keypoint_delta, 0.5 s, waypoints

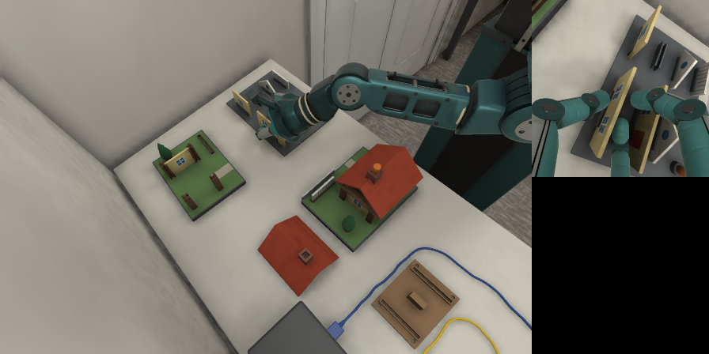R -61 584 461, -43 74 51, 77 0 64, 26, tips 0 -21 153, 18 11 152, -19 11 152. Base. Camera 1464, -11 87 47, 99 13 0

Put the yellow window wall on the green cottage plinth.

R501510500504500504496500497t500506500i496498500m504498500 B500500500
